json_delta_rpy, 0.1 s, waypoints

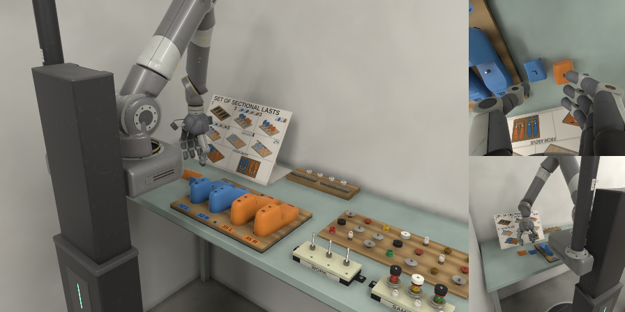R 451 178 105, 0 -1 -100, 32 95 -1, 65, tips 0 -45 176, 30 43 178, 0 43 178, -30 42 178. Base. Camera -545 -892 709, 69 61 -38, 66 -75 1

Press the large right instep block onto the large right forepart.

{"arm": {"position": {"x": 0.5, "y": 45.8, "z": -17.3}, "rotation": {"roll": 0.2, "pitch": -0.1, "yaw": 17.6}, "thumb": {"thumb_x": 0.0, "thumb_y": 0.0, "thumb_z": 0.1}, "index": {"index_x": 0.0, "index_y": -0.4, "index_z": -0.9}, "middle": {"middle_x": 0.0, "middle_y": 0.0, "middle_z": 0.1}, "ring": {"ring_x": 0.0, "ring_y": 0.4, "ring_z": 0.1}}}
